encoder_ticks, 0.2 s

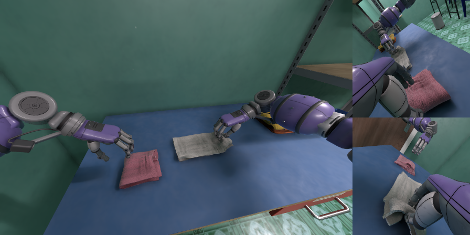R joints 93 70 -63 75 133 -77 -86, 503 -334 822, 3 26 -96, 15 95 27, 4, tips 15 39 123, 21 58 125, 4 59 125, -13 55 122. L joints 117 50 -81 100 119 -65 -53, 488 88 877, -1 -10 -99, 11 99 -10, 54, tips 15 -12 124, 22 -81 125, 4 -81 125, -13 -82 122. Torso joints 303. Base. Head -17 36. Camera 202 -26 1201, 78 -24 -58, -30 -95 0
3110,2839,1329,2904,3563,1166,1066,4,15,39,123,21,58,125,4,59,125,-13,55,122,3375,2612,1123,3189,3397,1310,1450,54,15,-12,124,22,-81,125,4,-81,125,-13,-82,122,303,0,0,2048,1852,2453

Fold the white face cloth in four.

3138,2847,1324,2945,3512,1172,1119,0,16,49,120,21,52,123,5,55,124,-13,54,122,3375,2613,1123,3189,3397,1310,1450,54,15,-12,124,21,-81,125,4,-81,125,-13,-82,122,303,0,0,2048,1852,2453
